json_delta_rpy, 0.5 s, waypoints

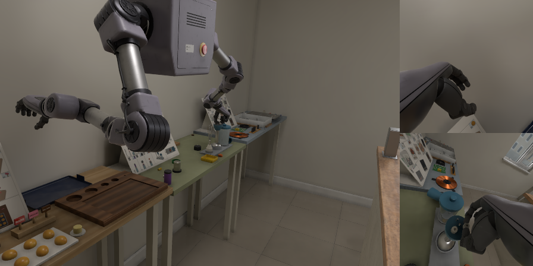R 183 -831 964, 17 -5 -98, -50 -86 -4, 1, tips 15 34 108, 22 56 109, 5 43 67, -12 41 60, -27 39 54. L 370 281 1145, 67 -2 -74, -72 22 -66, 40, tips 15 -19 124, 23 -74 125, 5 -75 125, -13 -75 122, -34 -75 109. Base. Camera -597 883 1393, 46 -85 -26, -87 -49 6

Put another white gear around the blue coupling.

{"right": {"position": {"x": 0.1, "y": -0.4, "z": -4.6}, "rotation": {"roll": -0.1, "pitch": 0.0, "yaw": 0.0}, "grip": 0.00, "thumb": {"thumb_x": 1.0, "thumb_y": 3.3, "thumb_z": -1.2}, "index": {"index_x": 0.0, "index_y": -3.5, "index_z": -1.7}, "middle": {"middle_x": 0.0, "middle_y": 0.0, "middle_z": -0.1}, "ring": {"ring_x": -0.2, "ring_y": 0.1, "ring_z": -0.3}, "little": {"little_x": -0.3, "little_y": 0.1, "little_z": -0.4}}, "left": {"position": {"x": -0.1, "y": -0.1, "z": 0.0}, "thumb": {"thumb_x": 0.1, "thumb_y": 0.1, "thumb_z": 0.0}, "index": {"index_x": -0.2, "index_y": 0.4, "index_z": 0.0}, "middle": {"middle_x": 0.0, "middle_y": 0.6, "middle_z": 0.0}, "ring": {"ring_x": -0.3, "ring_y": -0.4, "ring_z": 0.0}, "little": {"little_x": -0.1, "little_y": -0.2, "little_z": 0.0}}, "base": {"forward": 0.0, "left": -0.2, "turn_left": 0.0}}
